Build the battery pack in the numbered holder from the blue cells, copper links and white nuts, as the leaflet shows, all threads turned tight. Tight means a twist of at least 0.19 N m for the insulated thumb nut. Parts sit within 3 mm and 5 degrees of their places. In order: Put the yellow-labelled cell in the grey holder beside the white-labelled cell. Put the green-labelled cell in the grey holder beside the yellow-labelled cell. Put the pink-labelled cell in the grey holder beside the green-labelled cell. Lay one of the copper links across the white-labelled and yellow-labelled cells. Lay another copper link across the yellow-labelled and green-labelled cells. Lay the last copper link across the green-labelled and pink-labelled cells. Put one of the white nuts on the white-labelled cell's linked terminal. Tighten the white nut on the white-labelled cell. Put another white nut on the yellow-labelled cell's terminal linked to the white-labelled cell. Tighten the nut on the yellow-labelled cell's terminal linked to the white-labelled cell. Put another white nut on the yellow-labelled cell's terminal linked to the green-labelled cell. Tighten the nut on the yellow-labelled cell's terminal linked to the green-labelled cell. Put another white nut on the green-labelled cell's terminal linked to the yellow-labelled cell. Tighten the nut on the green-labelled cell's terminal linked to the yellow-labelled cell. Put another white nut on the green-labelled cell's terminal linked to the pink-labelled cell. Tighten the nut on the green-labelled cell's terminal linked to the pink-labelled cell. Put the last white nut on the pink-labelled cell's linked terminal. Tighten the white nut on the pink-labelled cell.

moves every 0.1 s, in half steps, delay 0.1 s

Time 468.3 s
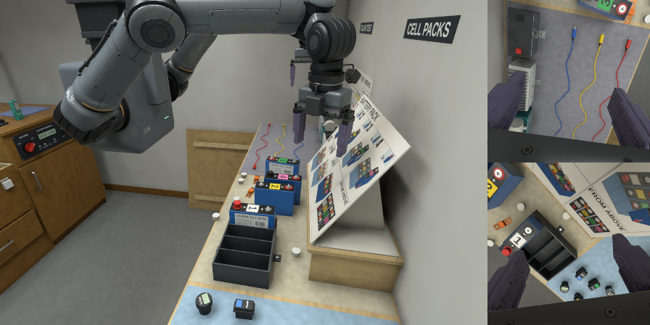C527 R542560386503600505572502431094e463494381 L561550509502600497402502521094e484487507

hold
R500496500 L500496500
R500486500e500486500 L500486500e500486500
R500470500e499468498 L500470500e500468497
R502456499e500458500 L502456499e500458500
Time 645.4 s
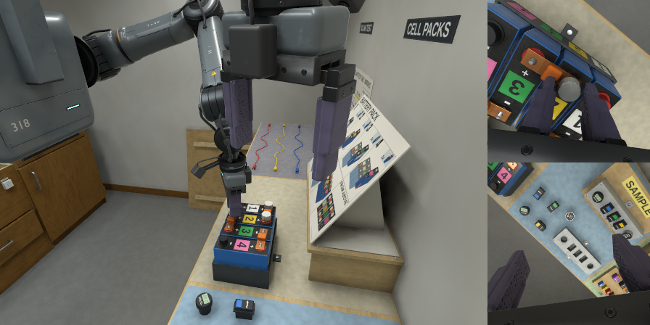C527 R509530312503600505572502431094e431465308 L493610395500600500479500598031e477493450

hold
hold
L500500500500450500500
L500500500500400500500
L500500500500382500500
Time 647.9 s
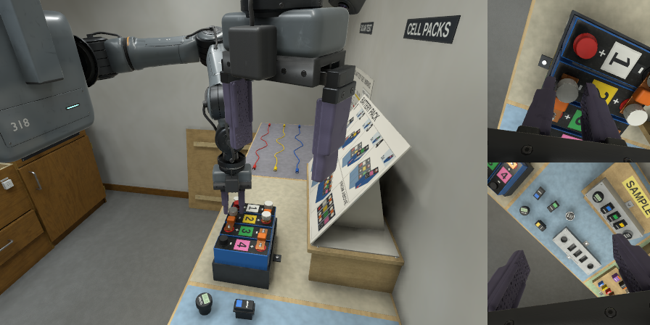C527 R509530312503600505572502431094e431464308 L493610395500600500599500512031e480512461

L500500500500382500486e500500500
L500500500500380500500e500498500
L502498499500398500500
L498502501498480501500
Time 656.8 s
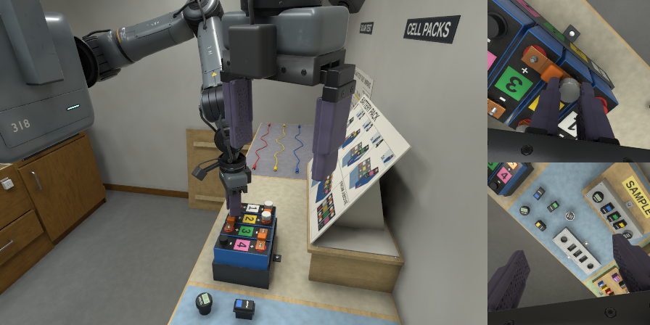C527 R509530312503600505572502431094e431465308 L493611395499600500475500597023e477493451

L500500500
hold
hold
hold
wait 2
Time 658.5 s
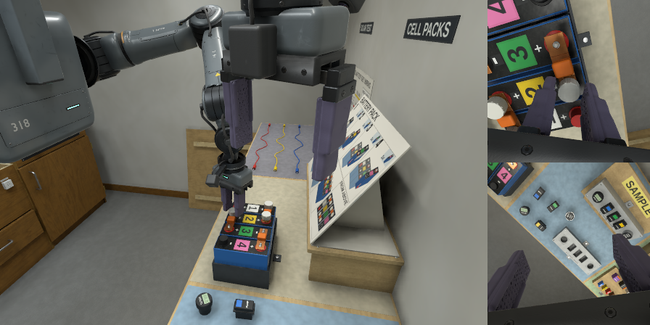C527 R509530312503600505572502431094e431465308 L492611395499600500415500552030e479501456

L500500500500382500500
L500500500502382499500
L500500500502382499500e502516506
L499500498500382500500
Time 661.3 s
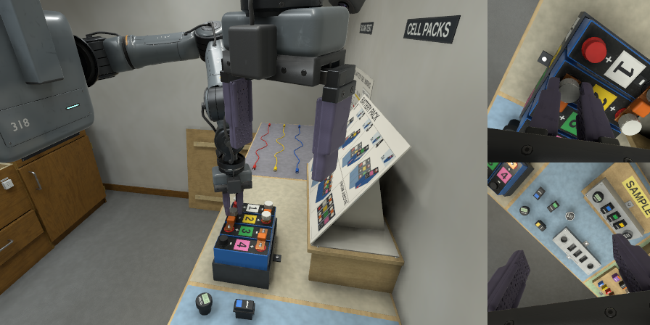C527 R509530312503600505572502431094e431465308 L492611395500600500600500507022e480508459

L501498502500618500500
L503498500500618500500e493466482
L503498500500618500500
L503498500502618499500
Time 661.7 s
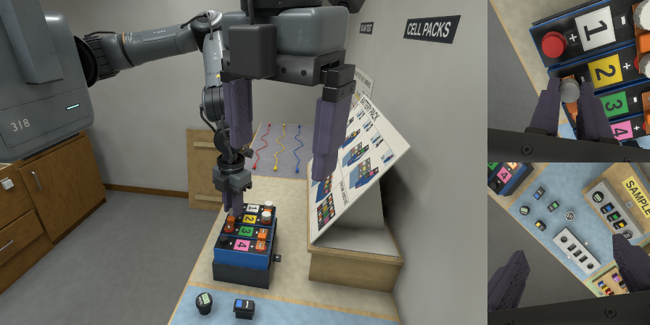C527 R509530312503600505572502431094e431465308 L492611395500600500567500426022e479501456

L503498500502618499500
L503496500500618500500e497486493
L503496500499620498500e500498503
L503496500499618498500
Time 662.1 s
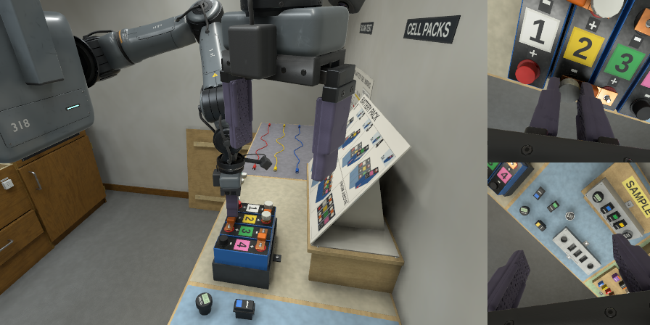C527 R509530312503600505572502431094e431465308 L492611395500600500484500401022e478496453

L502496499500618500500e500500500
L502496499500620500500
L502498499500622500500e500498503
L500498500500622500500e502506506
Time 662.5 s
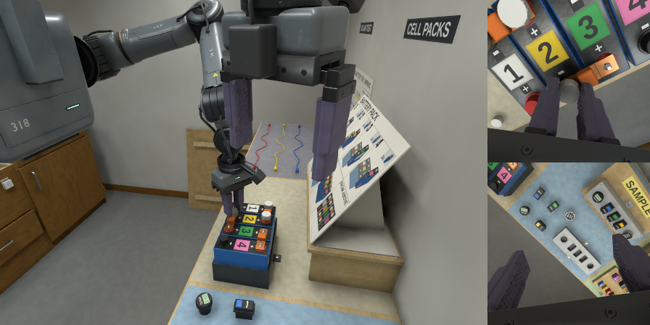C527 R509530312503600505572502431094e431465308 L492611395500600500414500449024e478496453

L501498502500622500500e500500503
L501500502500620500500e500500500
L503500500500620500500e501504504
L502500499500622500500
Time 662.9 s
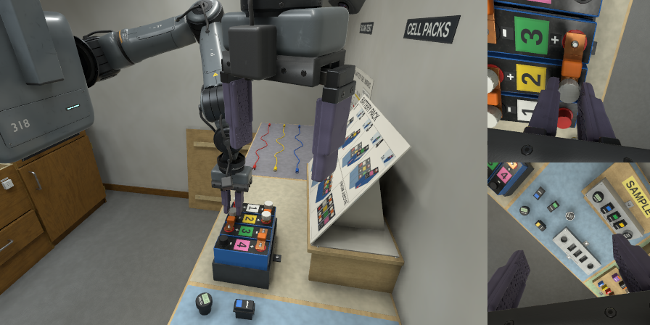C527 R509530312503600505572502431094e431465308 L492611395500600500407500536023e478496453

L502500499499622498500
L502500499500614500500
L500500500500570500500
L499500498500526500500
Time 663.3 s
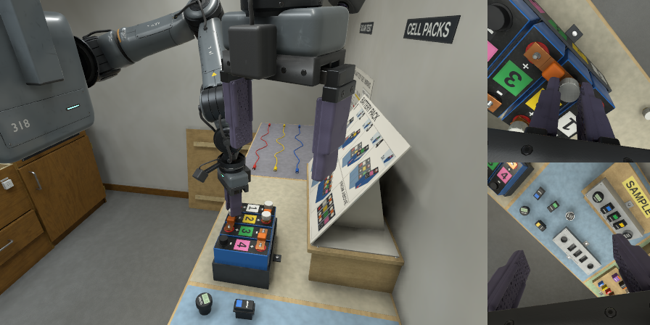C527 R509530312503600505572502431094e431465308 L493611395500600500468500595023e477493450

hold
hold
L499500498498502501510
hold
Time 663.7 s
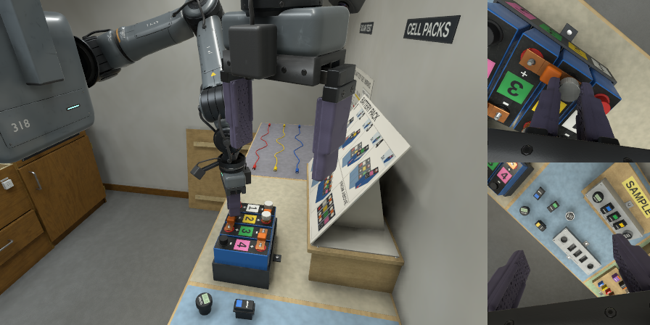C527 R509530312503600505572502431094e431465308 L493611395500600500478500598022e476492450

hold
L499500498500502500500
hold
hold
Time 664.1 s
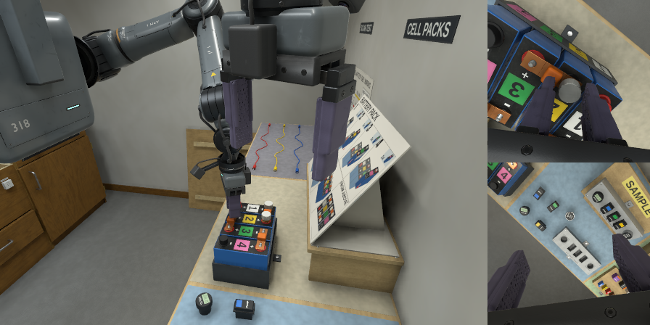C527 R509530312503600505572502431094e431465308 L492611395500600500479500598032e476492450

hold
hold
L501476504500494500506
L500454513500484500500
L502454532500460500500
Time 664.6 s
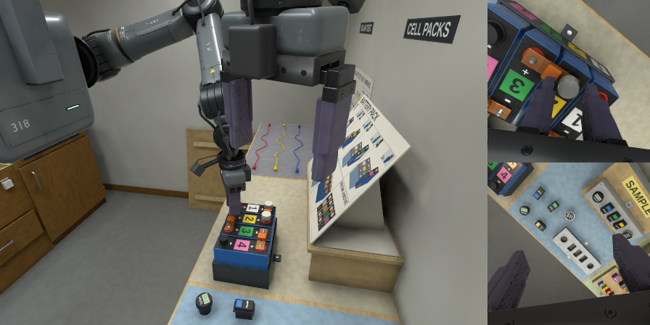C527 R509530312503600505572502431094e431465308 L492607396500600500476500597032e476491451

L500470548500434500500e500500567
L500490561500418500500e505528583
L503508567501410502500e504538582
L501522571501406502500
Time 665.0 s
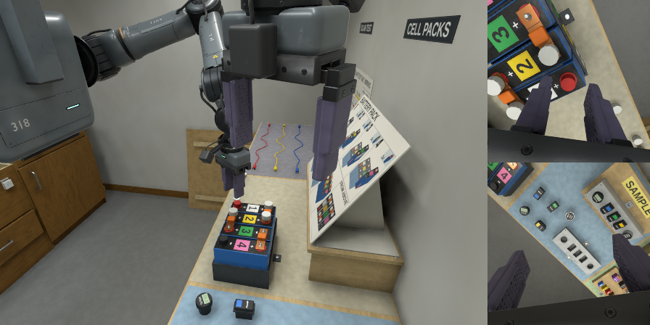C527 R509530312503600506572502431094e431465308 L493603409500600500425500566038e476493469

L502526570500406500500
L501532568500406500500
L502534570500406500500
L502536570500406500500
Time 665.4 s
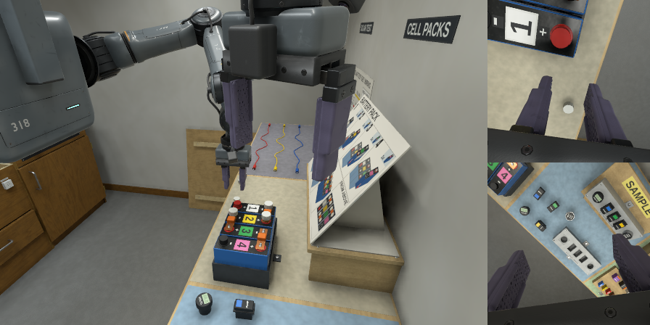C527 R509530312503600506572502431094e431465308 L493608422500600499400500509038e474499481

L502540570500406500500
L501544568500406500500e479552557
L501548568500406500500e475554558
L501558568500408500500e474550551
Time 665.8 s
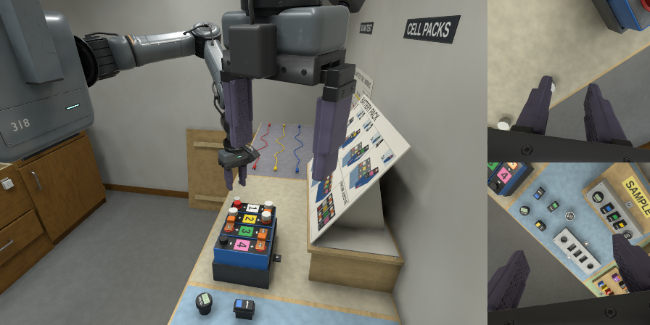C527 R509530312503600505572502431094e431465308 L493618437500600499419500441038e470509495

L502564563502416499500e480540536
L501558543502442499500
L500546523500468500500
L499526508
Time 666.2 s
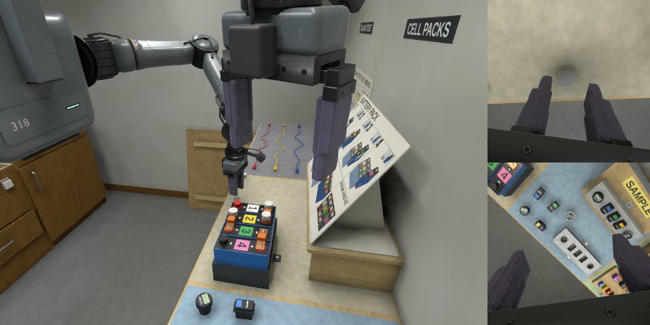C527 R509530312503600505572502431094e431465308 L493630449500600500460500408038e466518503

L501508502500496500500
hold
hold
hold
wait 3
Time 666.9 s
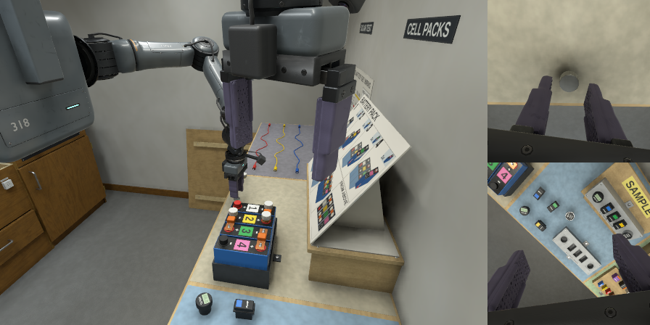C527 R509530312503600505572502431094e431465308 L493632449500600500463500407038e466520503

hold
L497512500500502500500
L496526498e502520496
L496530498e500526497
L498524501e499526498
